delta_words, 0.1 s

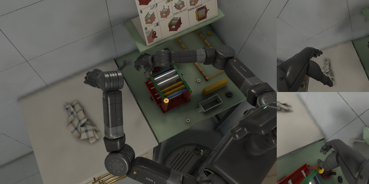R -14 1182 672, 0 100 1, -83 0 56, 28, tips 19 28 124, 24 71 126, 6 71 125, -10 40 66, -22 39 59. L -185 942 466, 0 100 0, 75 0 -67, 96, tips 15 12 123, 21 -106 124, 4 -106 125, -13 -107 122, -28 -104 102. Base. Camera 1329, -3 91 42, 100 3 0

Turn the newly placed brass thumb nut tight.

R right 4 down 1 away 15 tipaway 0 close 2t495502500i500500500m500500500r500500499l500500500 L right 1 away 1t500500500 B500500500
